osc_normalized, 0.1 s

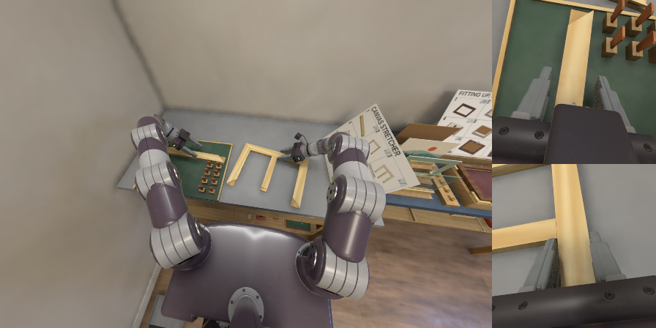R 578 -101 24, 16 75 -64, 98 -20 0, 40. L 510 348 64, -5 -71 -70, -100 6 1, 56. Base. Camera 14 12 740, 55 8 -83, 15 -99 0

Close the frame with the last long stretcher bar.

[0.000, 0.000, 0.000, 0.000, 0.000, 0.000, 0.37, 0.000, 0.000, 0.000, 0.000, 0.000, 0.000, -0.19, 0.000, 0.000, 0.000]
